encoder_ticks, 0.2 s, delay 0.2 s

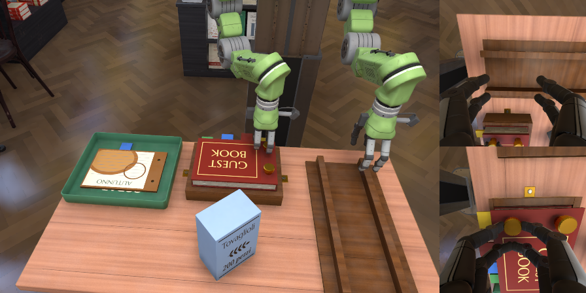R joints -23 -32 65 82 116 153 136, 379 -72 936, 0 0 -100, 100 5 0, 23, tips 19 -19 145, 18 20 145, -18 3 140, -18 -6 141. L joints 1 -34 86 62 64 -152 -115, 435 204 984, 0 -1 -100, 100 4 0, 79, tips 18 48 146, 18 -48 146, -18 -48 147, -18 48 146. Torso joints 771. Base. Camera 1095 -113 1609, -71 -9 -69, -12 99 0
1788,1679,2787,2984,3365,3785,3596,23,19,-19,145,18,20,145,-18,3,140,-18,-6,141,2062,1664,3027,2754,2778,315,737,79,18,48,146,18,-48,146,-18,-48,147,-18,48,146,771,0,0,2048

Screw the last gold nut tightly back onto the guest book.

1775,1709,2703,3066,3282,3878,3914,8,18,15,126,18,-28,114,-18,-26,119,-18,24,120,2062,1664,3028,2753,2778,314,737,79,18,48,146,18,-48,146,-18,-48,147,-18,49,146,771,0,0,2048
